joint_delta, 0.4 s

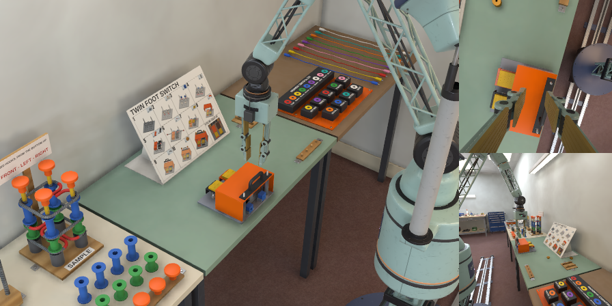R joints -17 26 128 1 26 100, 575 168 184, -1 0 -100, -99 -11 1, 43. Torso joints 154. Base. Camera -326 1623 1443, 46 -66 -59, -82 -57 1

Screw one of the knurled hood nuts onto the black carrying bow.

R585526447488525296500 B500500500
